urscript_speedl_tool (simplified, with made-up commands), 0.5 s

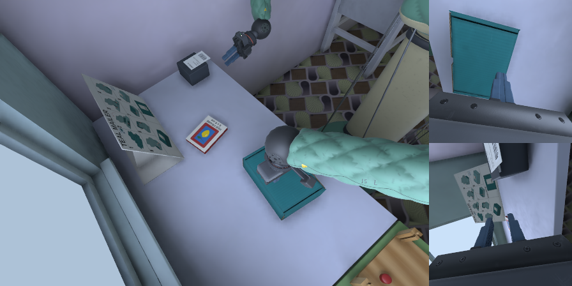R -35 729 839, -79 28 -55, 23 96 16, 30. L 102 676 248, 1 100 0, -87 1 -50, 0. Base. Camera 839, -11 87 49, 99 12 0

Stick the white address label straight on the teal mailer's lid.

right: speedl(in_tool([0.243, 0.020, -0.025, 0.06, -0.06, -0.02]), a=5)
right: rq_move(185)
left: speedl(in_tool([0.000, 0.000, 0.000, 0.00, 0.00, 0.00]), a=5)
left: rq_move(255)
set_base([0.000, 0.000, 0.000])
